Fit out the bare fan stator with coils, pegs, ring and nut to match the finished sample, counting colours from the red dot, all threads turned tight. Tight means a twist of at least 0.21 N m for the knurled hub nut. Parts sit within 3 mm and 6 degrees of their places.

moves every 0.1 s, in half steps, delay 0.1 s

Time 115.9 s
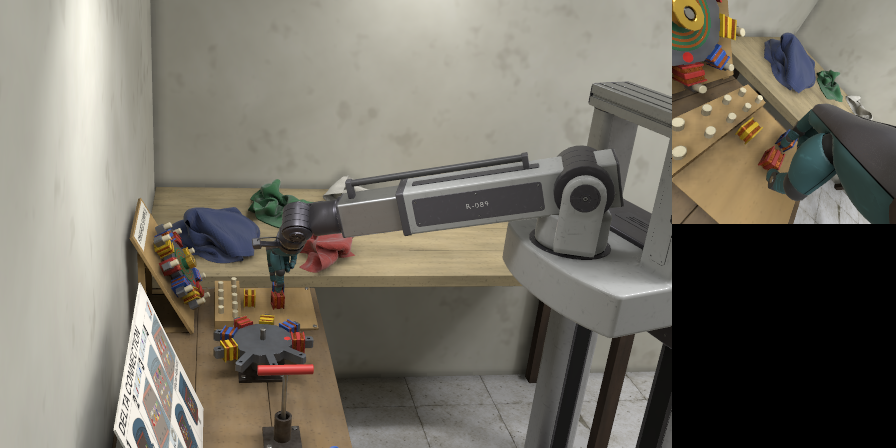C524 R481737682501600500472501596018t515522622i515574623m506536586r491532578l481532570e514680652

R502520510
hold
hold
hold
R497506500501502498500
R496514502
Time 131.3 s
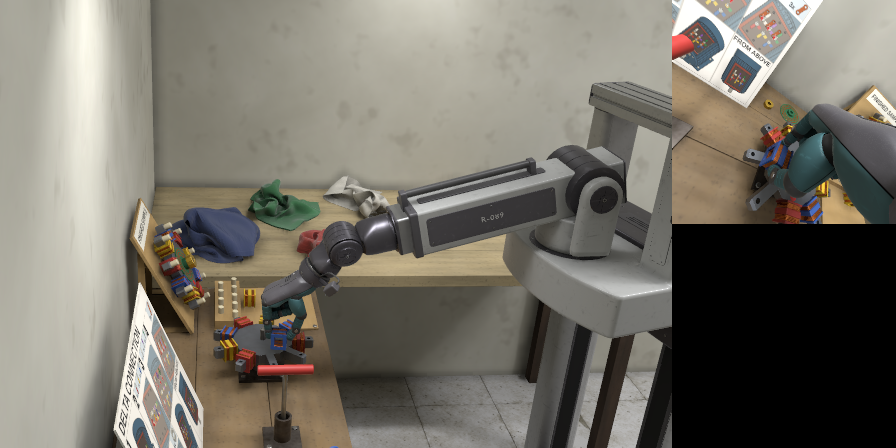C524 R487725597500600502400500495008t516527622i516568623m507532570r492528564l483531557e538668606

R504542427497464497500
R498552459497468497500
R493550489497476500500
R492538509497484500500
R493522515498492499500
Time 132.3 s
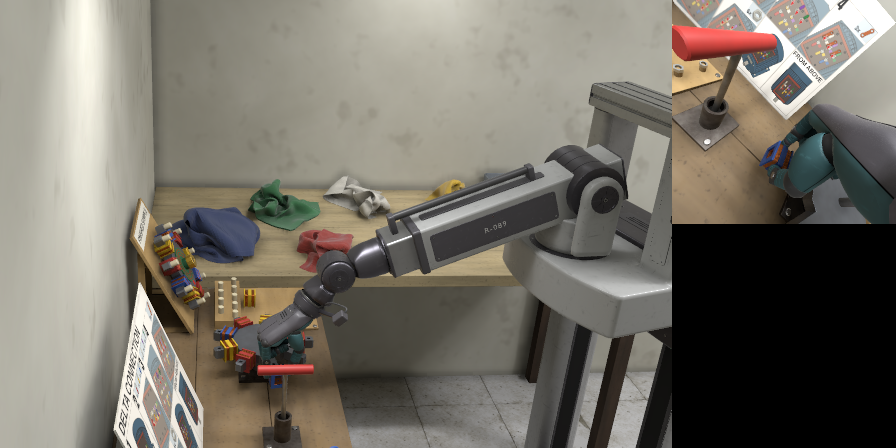C524 R487737589500600501405501469008t516527622i516568623m507532570r492528564l483531557e534678606

R496500505
R495500509
R496500515
R493500520
R490500528
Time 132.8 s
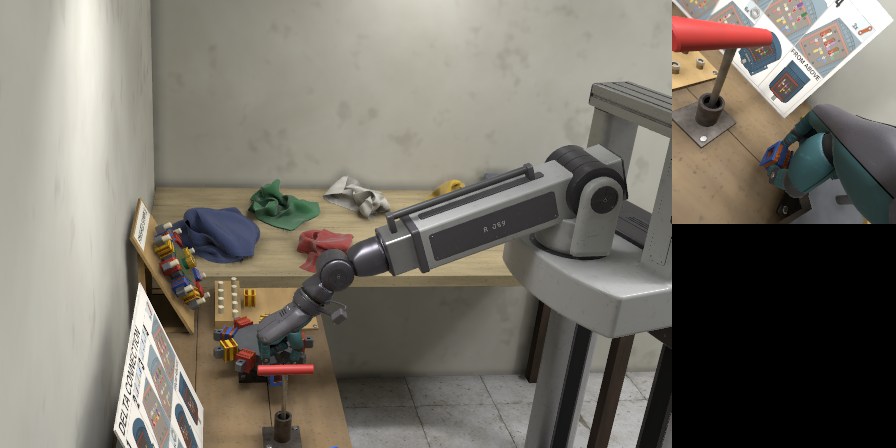C524 R486737592500600501405501469008t516527622i516568623m507532570r492528564l483531557e534678608

R487500534
R486500535
R489500532
R491500526t499512497
R492500519
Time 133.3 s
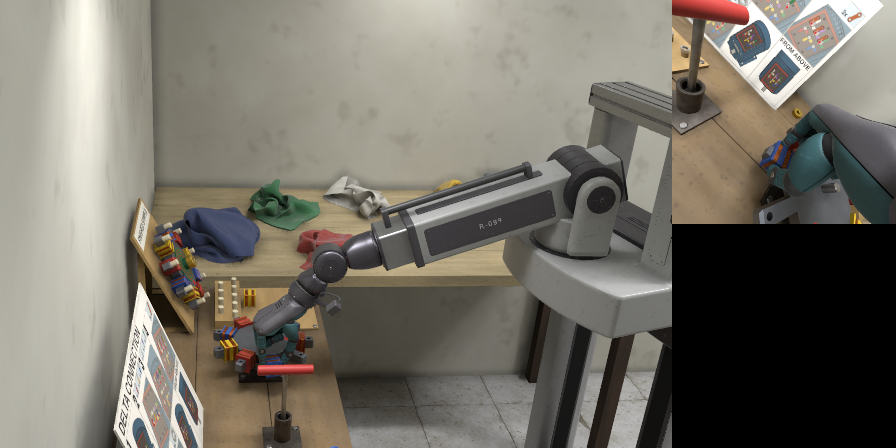C524 R483737600501600500405501469008t516527622i516568623m507532570r492528564l483531557e531678615

R494498513
R496498507
R497500503
hold
hold
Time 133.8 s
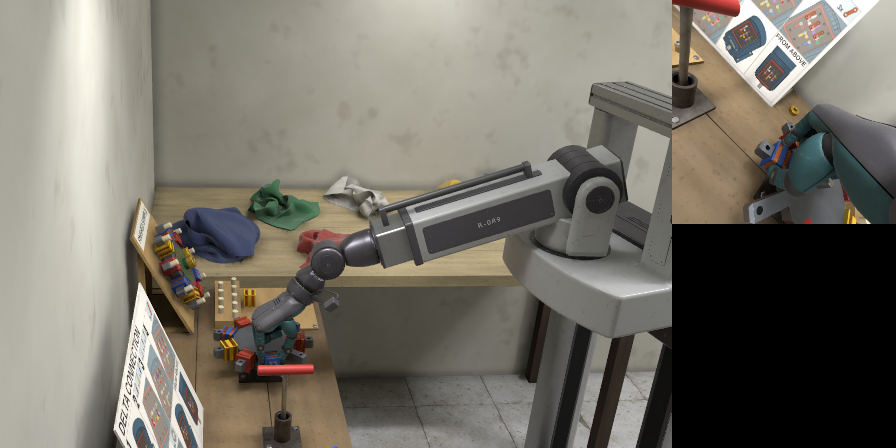C524 R483737601500600501405501469009t516526622i515568623m507532570r492528564l483531557e531678616

Rt500506498i500494499r500500499
R498500499t499500500i500499500r500500501l500500501
Rt500499500i500501500r499500500l499500500
Rr500500499l501500500
Rt500499500i500501500r500500499l501500500
R500500500i500501500l501500500
Rt500496500i500505500
Ri500504500
Rt500497500m500500503r500500503l500500502
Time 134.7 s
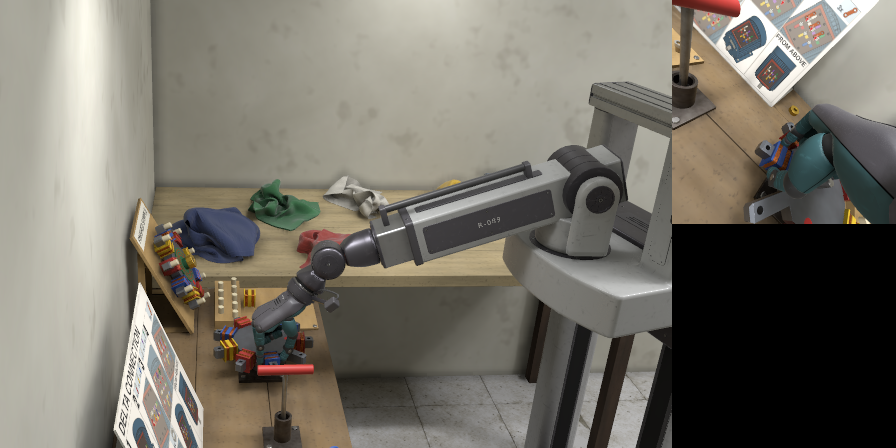C524 R483737601500600501405501469015t515522622i516573623m507532570r492528564l483531556e531678616

Rt500502500i500498500m500501507r500499505l500500508
Rt500499500i500501500m500503512r499502509l500500506
Rt500499500r499501506l500501510
Rm500501505r499501504
Rm499501503r500501503
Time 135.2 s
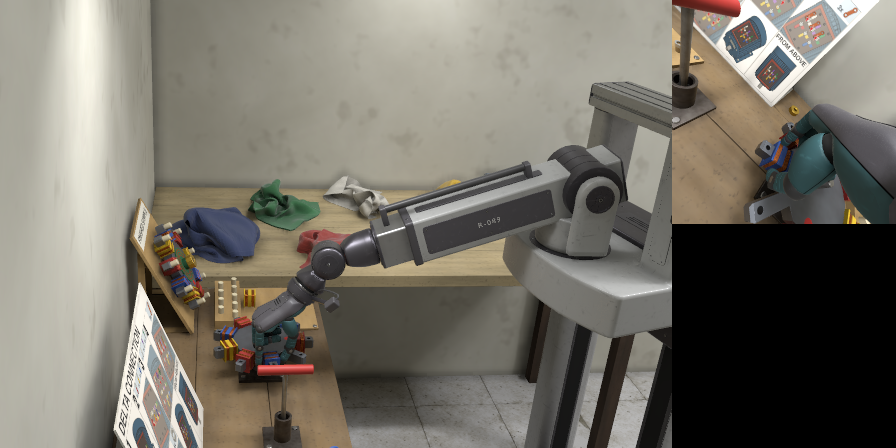C524 R483737601501600501405501469018t515521622i516574623m507534581r492529574l482531566e531678616

Rm499502505r500501503l500502504
Rm500501503l500501502
Rm500501503r500501502l500501502
Rm500501502l500501502
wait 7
R497482500t500501500i500499500
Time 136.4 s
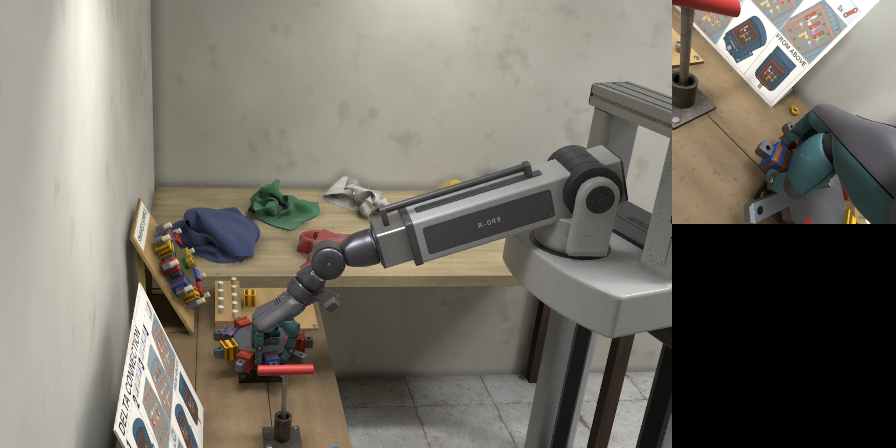C524 R483737601501600501405501469020t515521622i516574623m506537587r492531578l482533570e531678616

R497464503500504500500
R496460517500516500500
R491466532500526500500
R486476548500532500500
R484484560500536500500
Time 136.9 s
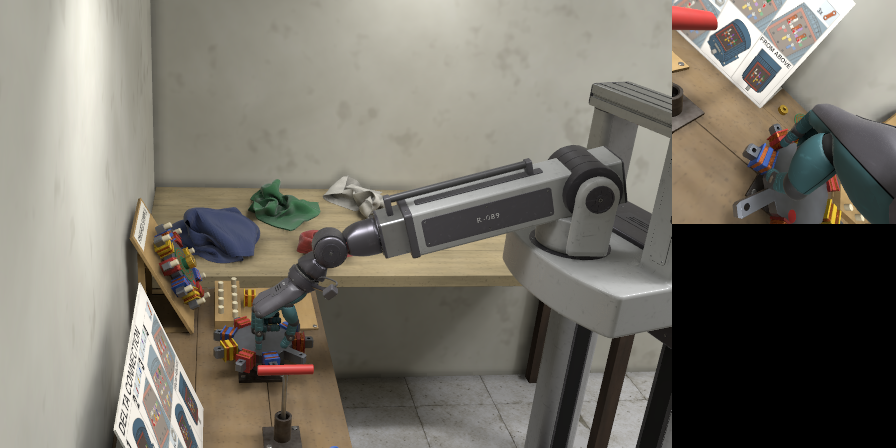C524 R482729606500600500402500481018t515522622i516573623m506537587r492531578l482533570e531671618

R485492564500538500500
R485496564502538501500
R483500564503538500500
R483502564501538498500
R483504564501538498500
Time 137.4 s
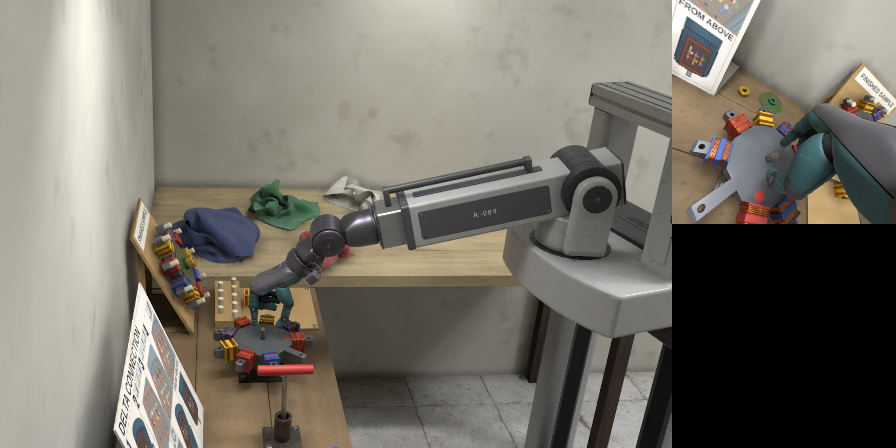C524 R478727623501600500401501515018t515522622i516573623m506537587r492531578l482533570e529670624

R483504564502538501500
R483506564502536501500
R485508564501536498500
R484510562501538498500
R483508564503538500500
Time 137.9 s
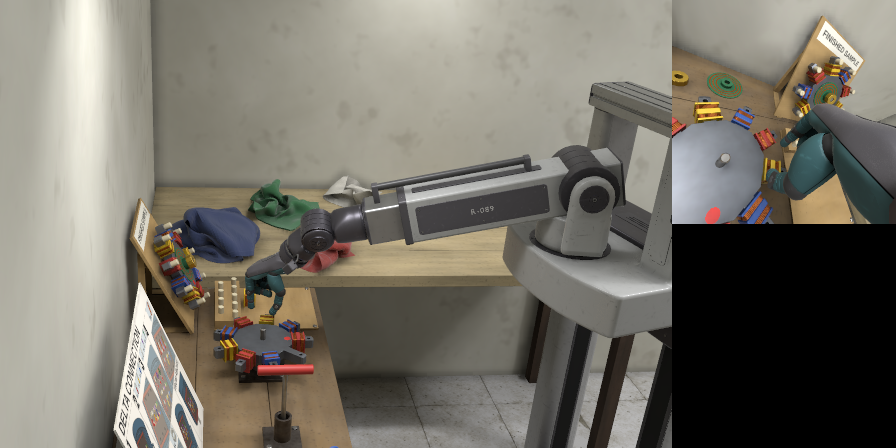C524 R475728639501600500412501547018t515522622i516573623m506537587r492531578l482533570e523671630

R483510564502538501500
R484510562500538500500
R484512562501538498500
R484512562501536498500
R484514562501536498500
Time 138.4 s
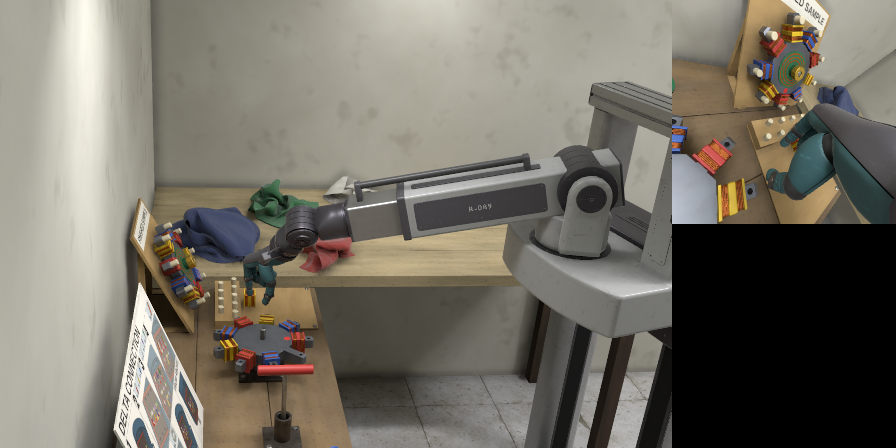C524 R471731656501600500433501574018t515522622i516573623m506537587r492531578l482533570e514674637

R484514562503538500500
R484514562503538500500
R485516561500538500500
R484518560500538500500
R484520560501536498500
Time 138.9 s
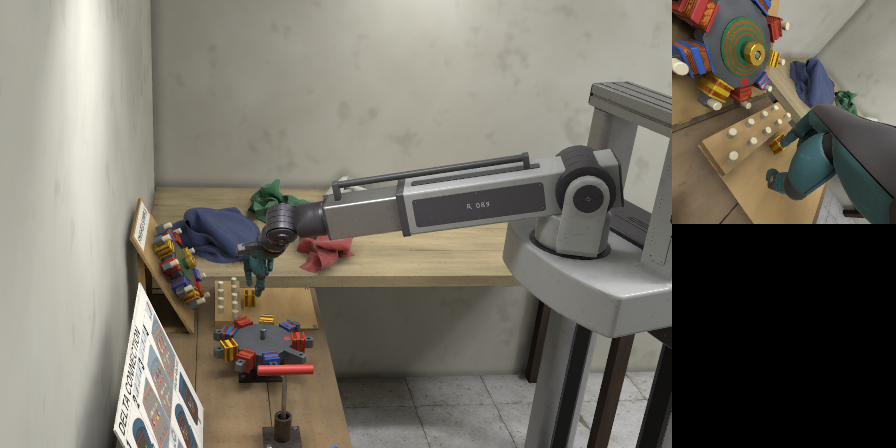C524 R467735673501600500462500593018t515522622i516573623m506537587r492531578l482533570e503678646

R486520554501532498500
R489522543502528501500
R493520530502522501500
R494516516501516498500
R496510507
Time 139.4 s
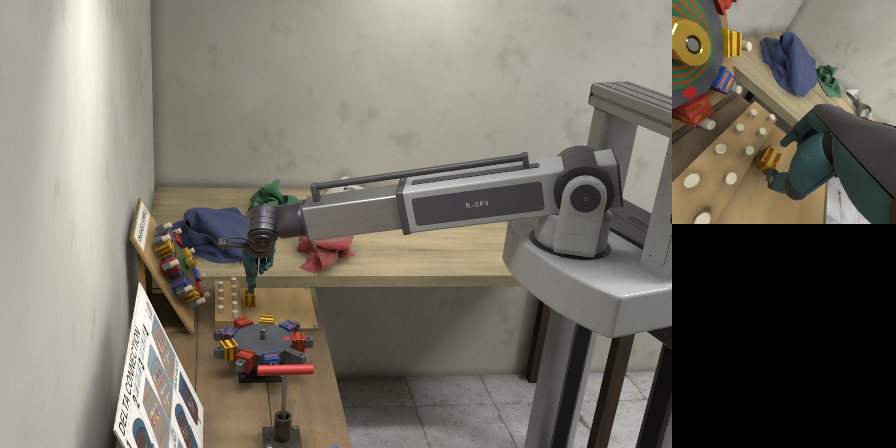C524 R465740684500600500487500599018t515522622i516573623m506537587r492531578l482533570e494683653

hold
R498500499500500500500
hold
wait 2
R500508500
R501516498
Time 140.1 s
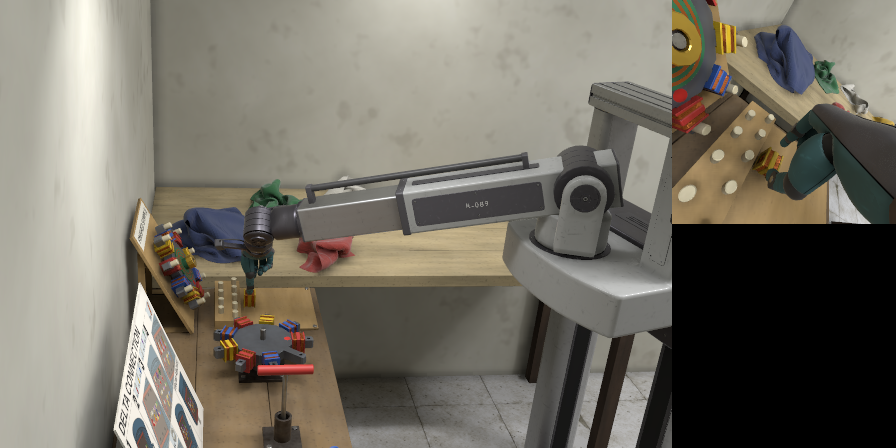C524 R464741685501600500489500599018t515522622i516573623m506537587r492531578l482533570e494684653

R501524498502498501500
R498528499
R498524499
R498516499
R498508499
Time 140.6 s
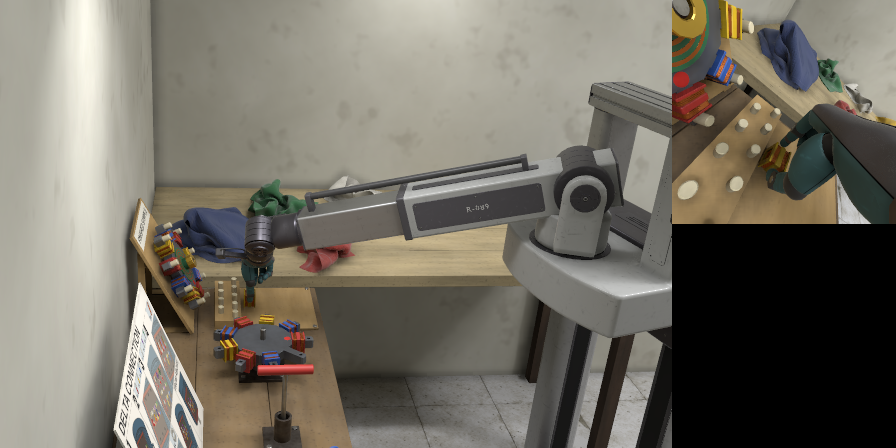C524 R465747685500600501488499599018t515522622i516573623m506537587r492531578l482533570e494689653

hold
hold
hold
Rt500504500i500491499
Rt500505500i500490499
hold
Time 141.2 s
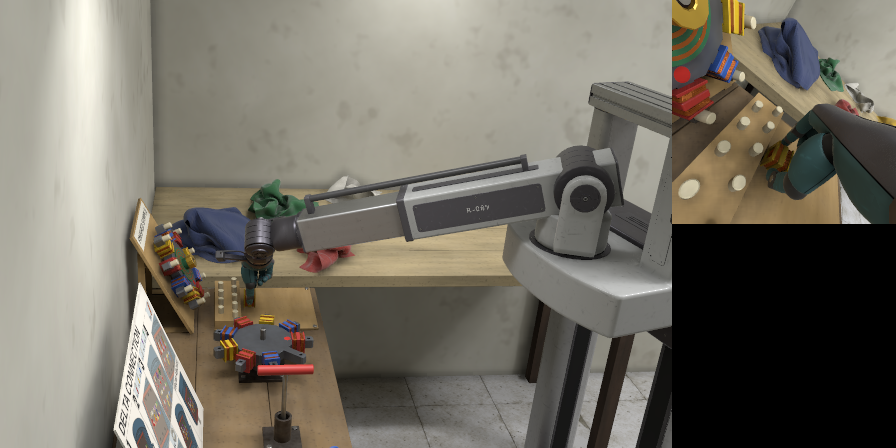C524 R464747685500600501488499599013t515524622i515568623m506537587r492531578l482533570e494689653

Rt500501500i499500500
Rt500506498i500496499m500499499r500500498l501499499
Rt500511497i501491499m500498496r500499496l501499496
Rt501512497i502488498l502499496
Rt501511497i502488498m500498496r500499496l502499496
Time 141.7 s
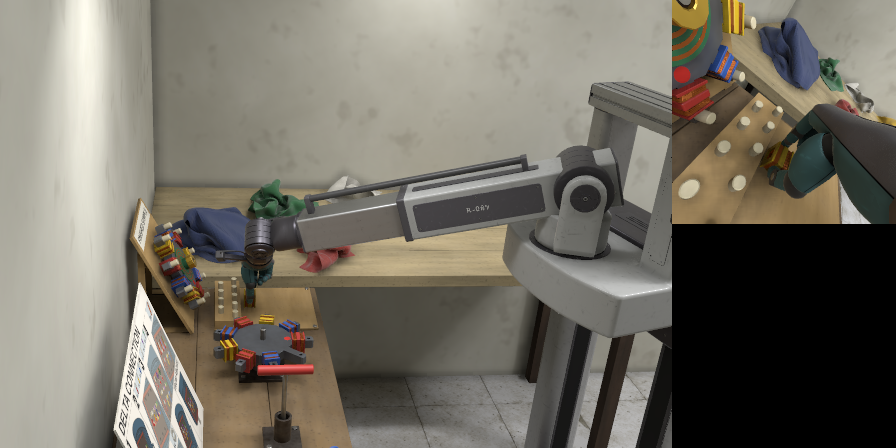C524 R464748685500600501488499599010t515525622i515567623m506535584r492531575l482532567e494689653

Rt501513497i502486498m500498496r500499496l502500496
Rm500498496r500499496l501499496
R500492500m500499496r500499496l501499496
R500480500i501489498m501499496r500499496l500499496
R505464491500504500500m501499496r500499496
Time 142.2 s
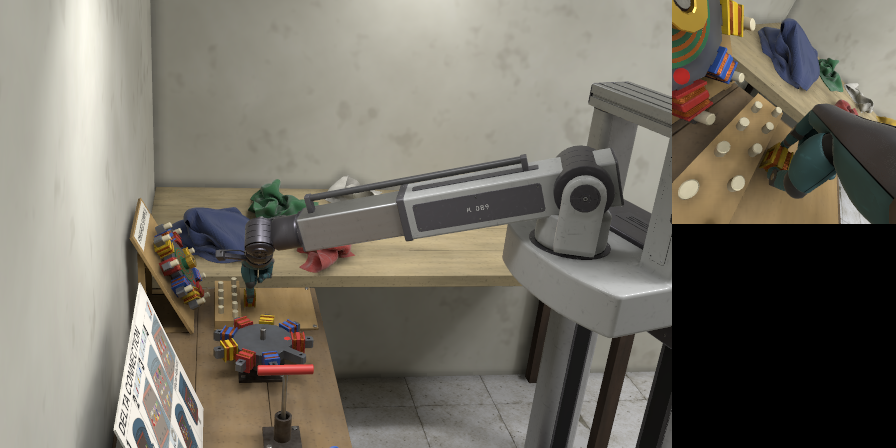C524 R465746685500600501488499599010t515524622i515565623m506533578r492529571l484530561e494688653

R511450478500510500500m500499496r500499496l500500498
R525442458500514500500m500499496r500499496l500501498
R537444437500516500500
R547454422498518499500m500500496r500500496l500501498
R551462415498520499500
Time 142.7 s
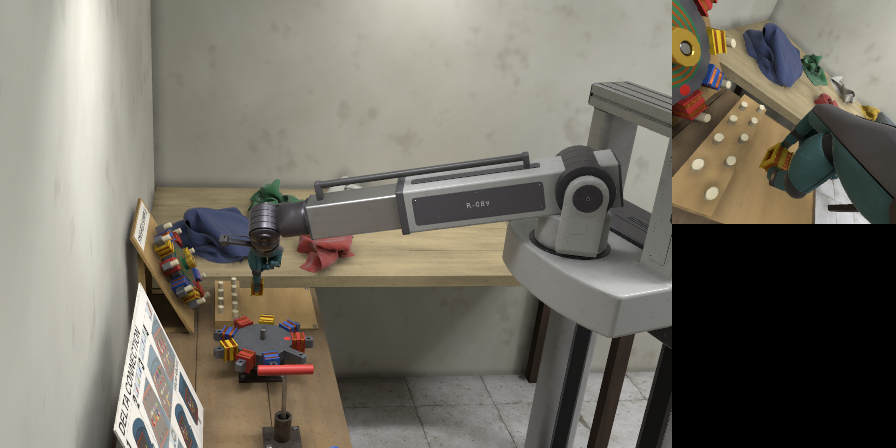C524 R472732673500600501501499600009t515524622i515565623m507532573r492528566l483531557e499676642

R552470410501520498500
R555476407501518498500
R553480406498518499500
R553482406498520499500
R552486408498520499500
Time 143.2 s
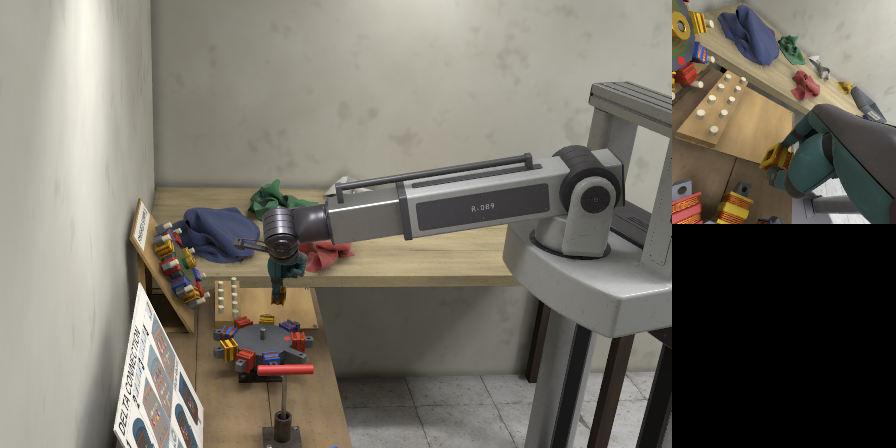C524 R486726649500600501518499598009t515524622i515565623m507532571r492528565l483531556e509670621

R553492406498520499500
R552496405498520499500
R552498405500518497500
R550500404500518497500
R547506404498520499500
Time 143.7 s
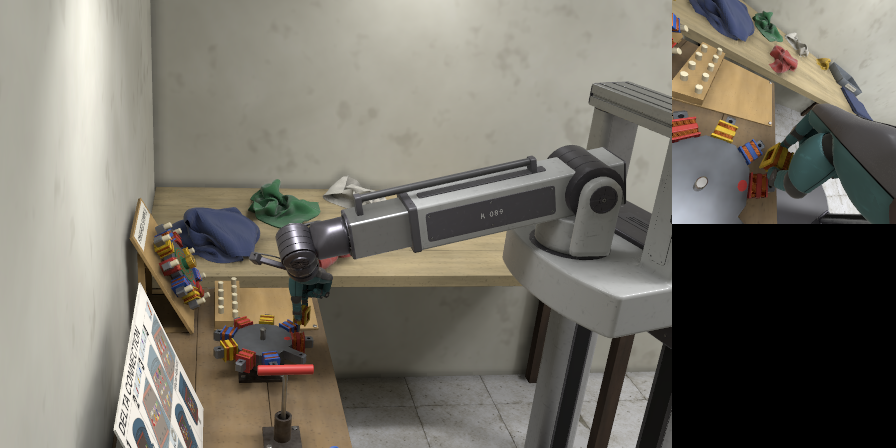C524 R500724624500600502534498594009t515524622i515565623m507532571r492528565l483531556e517669601

R543514403498520499500
R540524403497520497500
R523536417497518497500
R500548445498516499500
R484550473498512499500
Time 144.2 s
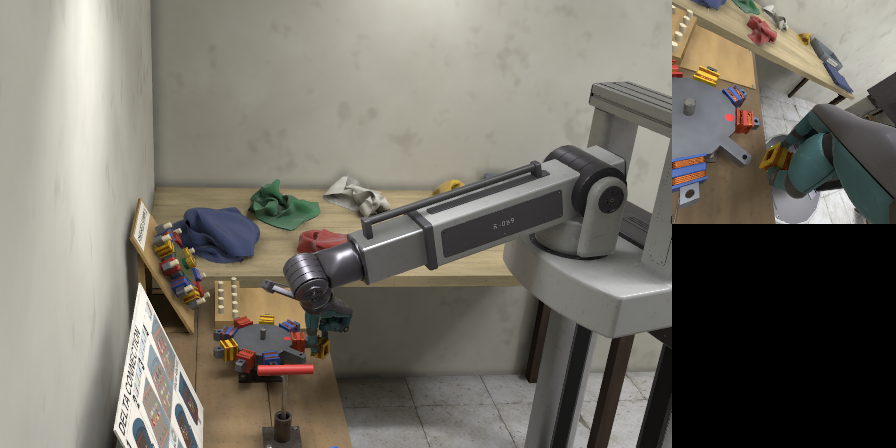C524 R507731603500600502549498587009t515524622i515565623m507532571r492528565l483531556e518675584

R477538496498508499500
R482522506
hold
hold
Rt502515496m500500499r500501498
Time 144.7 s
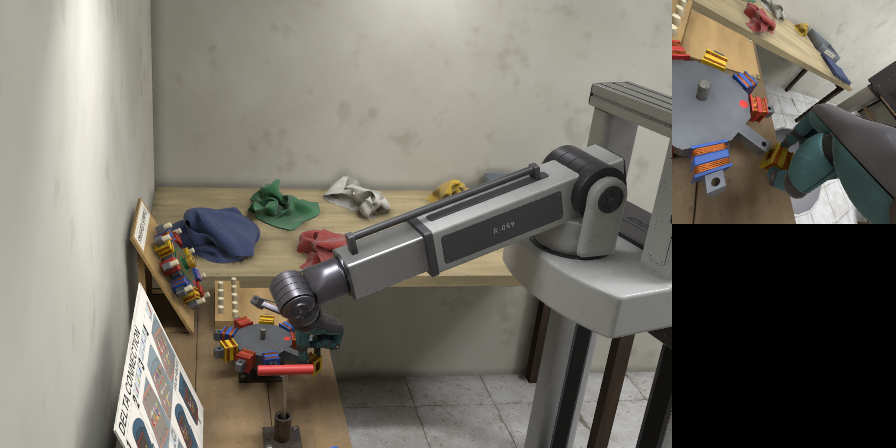C524 R504737602501600501552498585009t515524622i515565623m507532571r492528565l483531556e514679584

hold
R497500503
R496502507499502502500
R491502511
R488500511
R481498513
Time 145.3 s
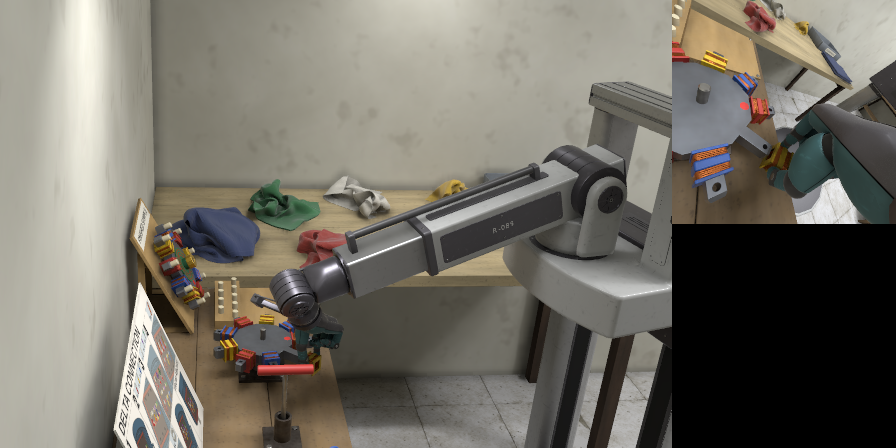C524 R503737604500600501553499585009t515524622i515565623m507532570r492529564l483531556e513679586

R474500515
R469500518
R468500520
R472500518
R477500515
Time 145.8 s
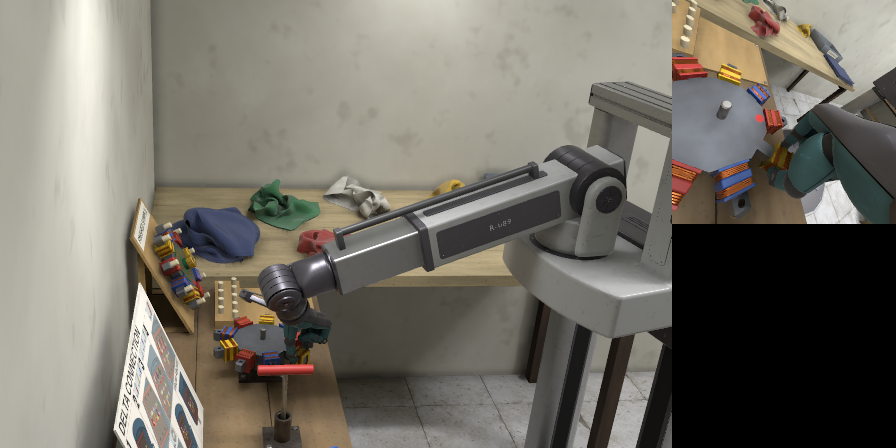C524 R496737608500600501553499585009t515524622i515565623m507532570r492529564l483531556e506680590

R483500511
R486500507
R492500504
hold
hold
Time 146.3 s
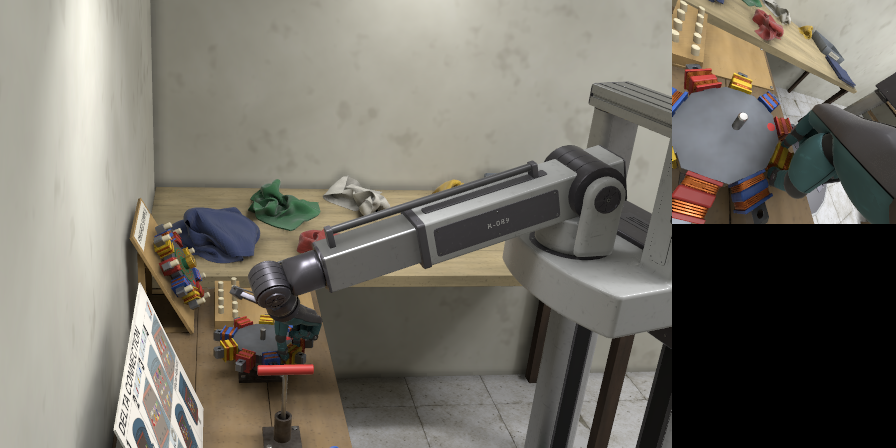C524 R493737610500600501553499585010t515524622i515566623m507532570r492529564l483531556e504680591

Rt502507498i501495499
Rt500501500i500501500r499500500
R499498502t500499500r499500500
Rr501500500
R500500500t501499500i500501500r501500500
Ri500502500m500500501l500500501
Rt501496499i500506500m500500502r499500501
Ri500507500m500500503r499501505l500500506
Rt500498500i500505500m500502510r499501506l500500509
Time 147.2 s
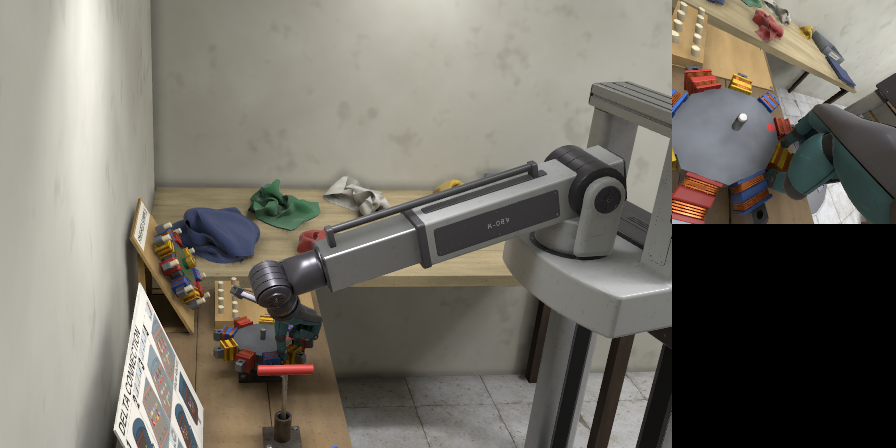C524 R493737610500600501553499585017t515520622i515571623m507532572r492529566l483531558e504680591

Rt500501500m500502507l500499508
Rr499500506l500501507
R497490500t500504500i500496500m499503508r499501507l500502507
R497470500500498497500t500505500i500495500l500502506
R491452511498492496500t500505500i500495500
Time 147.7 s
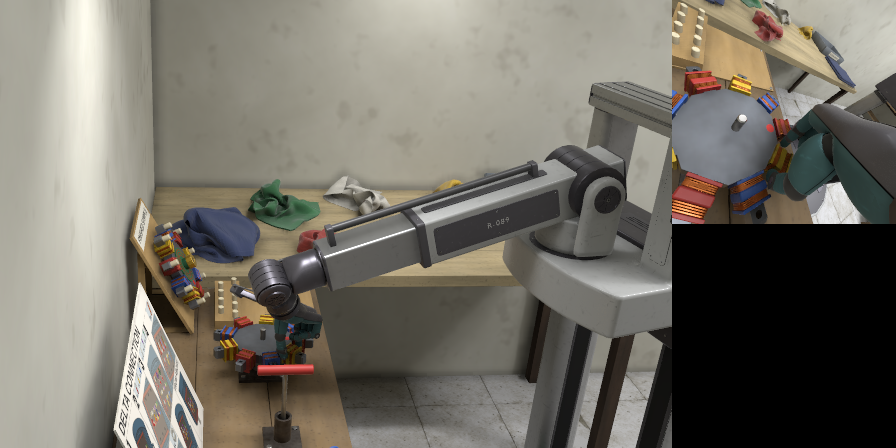C524 R493734610501600501553499585016t515522622i515571623m506536584r491531577l482532569e504677591

R477440530497484495500t500505500i500496500
R460448553496478492500t499500500
R445468574495474490500t500505499i500493499m500499499r500500498l501500500
R436492585496472489500t500501500i499500500m500500501r500500499l500500501
R435506589496472489500t500502500i500501500
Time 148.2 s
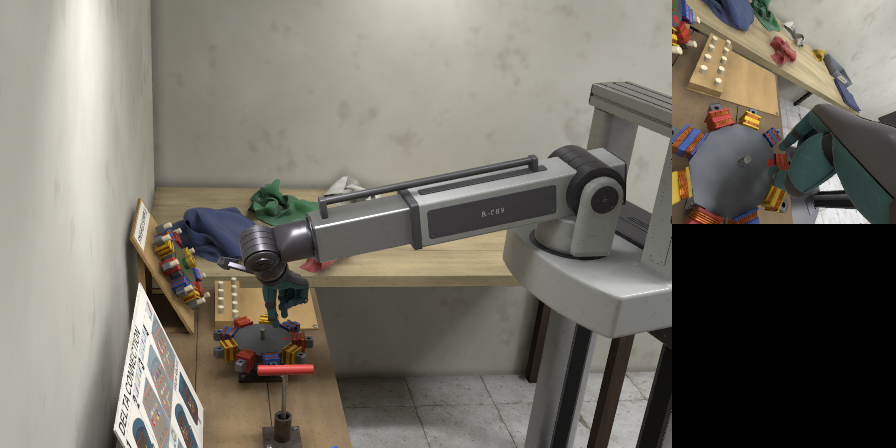C524 R483724625509600497535499594007t515528621i515564622m506536586r491531578l482532570e496669603

R435518589498472490500
R435526589498472490500
R435532586499472489500
R435538584501472490500
R440542577501472490500
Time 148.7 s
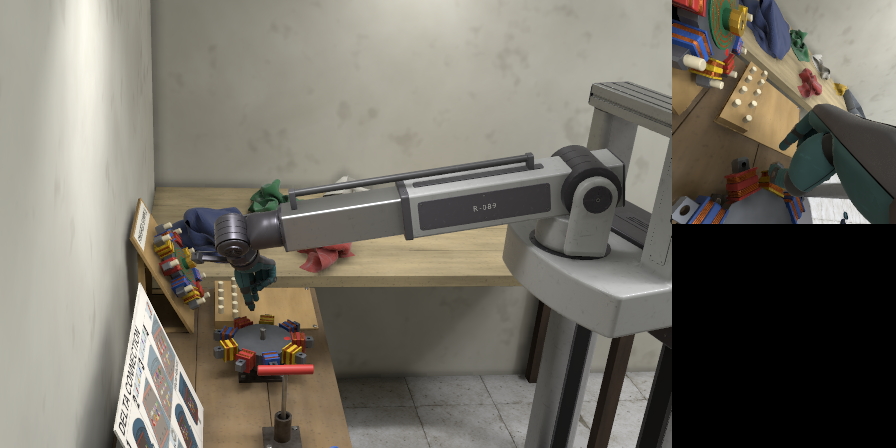C524 R467730648520598498511500599009t515528622i515567623m506536587r491531578l481532570e481675621

R450542568499474492500
R462540551501480493500
R474536533501486496500
R486528517501490498500
hold
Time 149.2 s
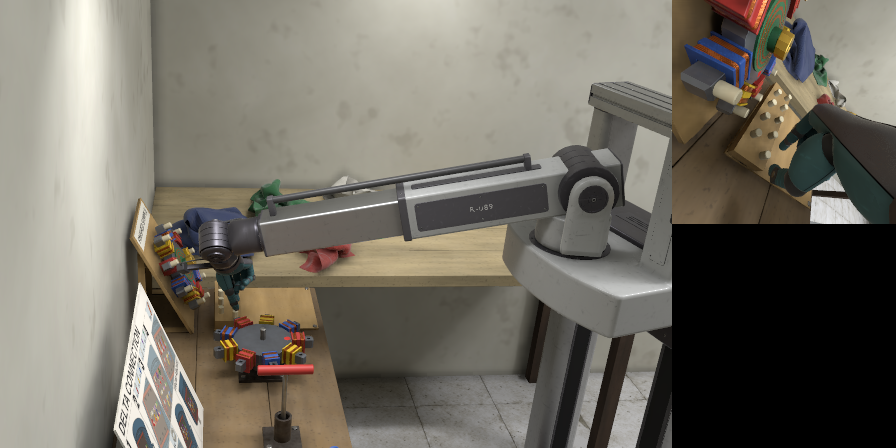C524 R458740660527596501494500600009t515528622i515567623m506536587r491531578l481532571e474683631

hold
R498500499
hold
R498504499
R498510499
R497518500
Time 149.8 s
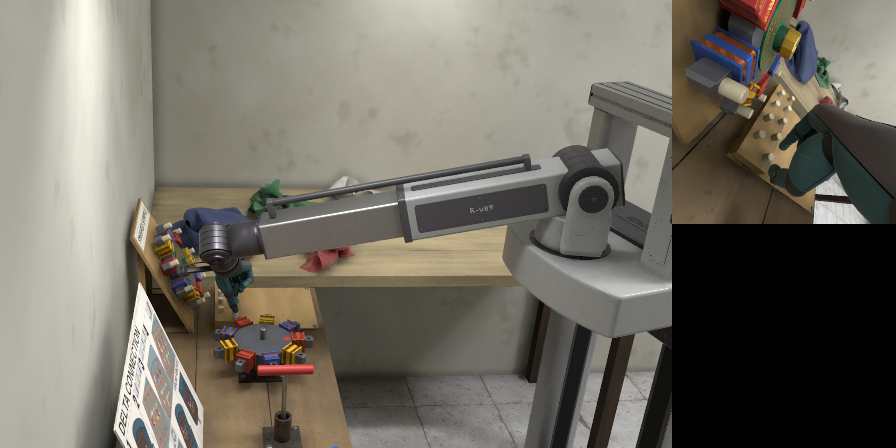C524 R458741660526596502494500600009t515528622i515567623m506536587r491531578l481532571e474685631

R497522500
R500522500
R500518500
R500512500
hold
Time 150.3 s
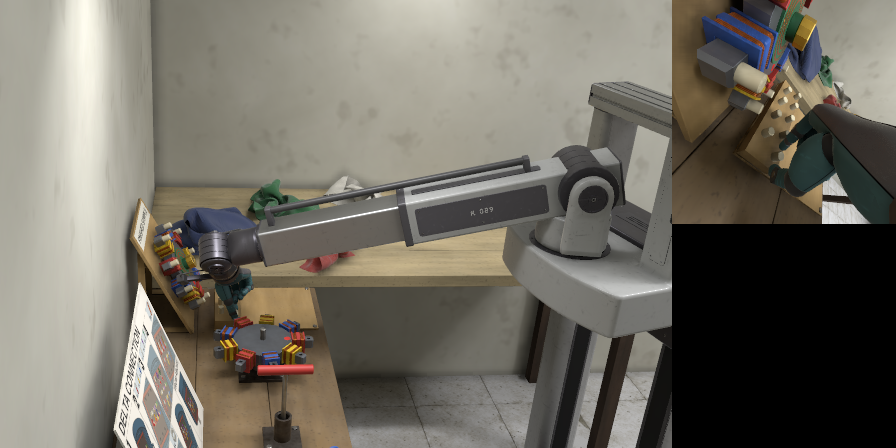C524 R458746660526596502494500600009t515528622i515567623m506536587r491531578l481532571e474689631

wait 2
Rt500503500i500499500
Rt500504500i500497500
Rt500504500
Rt500504500i500496499
Rt500504500i501496499
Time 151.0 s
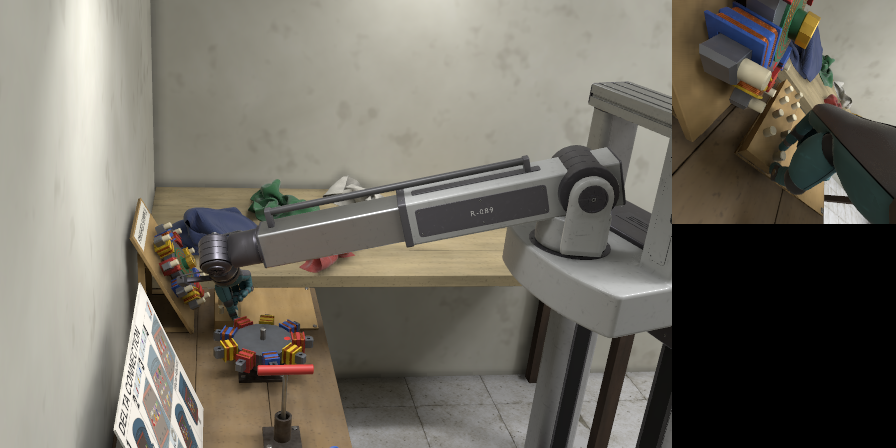C524 R458746660526596502494500600004t515532622i515564623m506536587r491531578l481532571e474689631

Rt500504500
Rt500504500i500502500
Rt500499500i499504501
Ri499504501
hold
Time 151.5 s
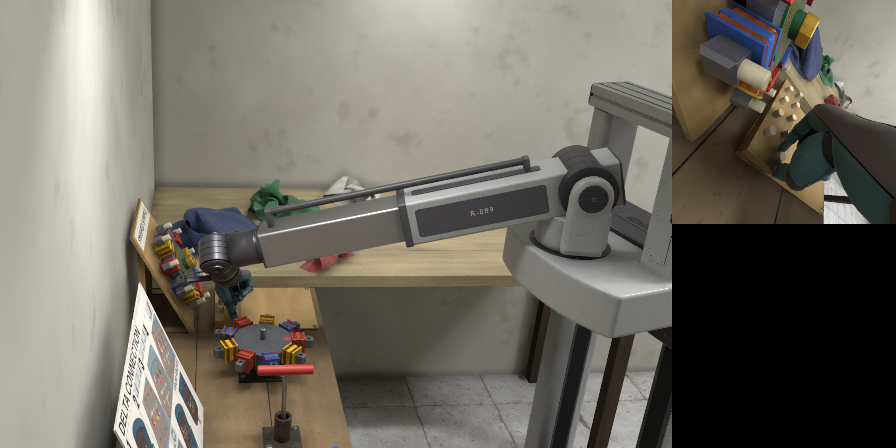C524 R458746660526596502494500600001t515534622i516564622m506536587r491531578l481532571e474689631

Ri500498500
Ri501496499
Ri501495499
Ri500498500
Ri499503501
Ri499503501
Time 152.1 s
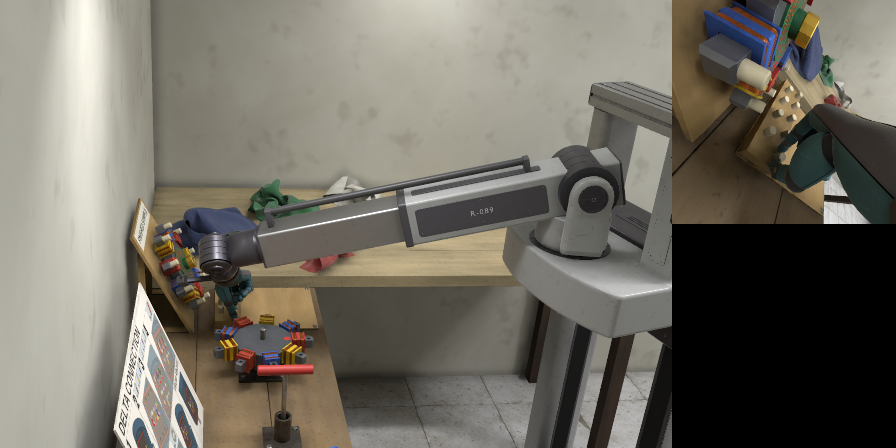C524 R458746660526596502494500600001t515533622i516562622m506536587r491531578l481532571e474689631

Ri500499500
Ri501496499
Ri501495499
hold
Rt500502500i499505501
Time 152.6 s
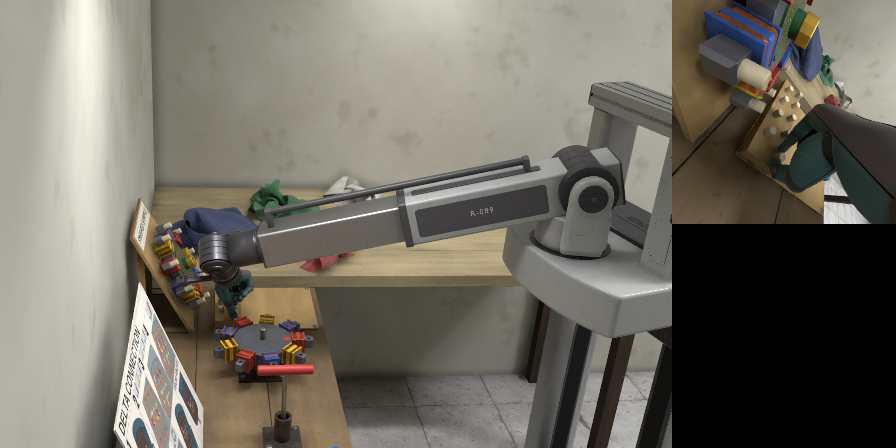C524 R458746660526596502494500600000t515533622i516560622m506536587r491531578l481532571e474689631

Rt501508498i500499500m500499498r500500498l501500499
Rt501513495i501493498m500498496r500499496l502499496
Rt501508497i501496499m500498496
Rt501508498i501494499m500498496r500499496l502499496
Ri501492498m501498496r500499496l502500496
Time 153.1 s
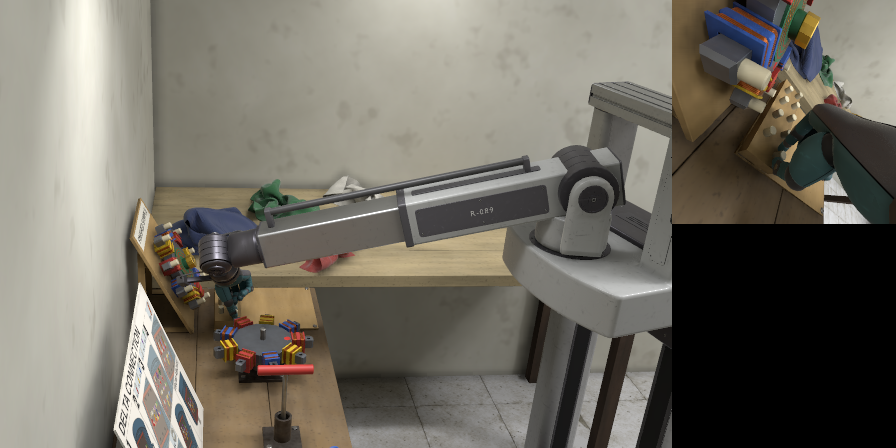C524 R458746660526596502494500600000t515538620i516562622m506535584r491530575l482531567e474689631

Rt501508498i501490498m501498496r500499496l502500496
Rt501509497i502489497m501499496r500499496l501500497
R498498499t501512496i502488497m500499496r500499496l501500497
Rt501514495i502487496m500499496r500499496l500500497
R500494500m500499496r500499496l501500497
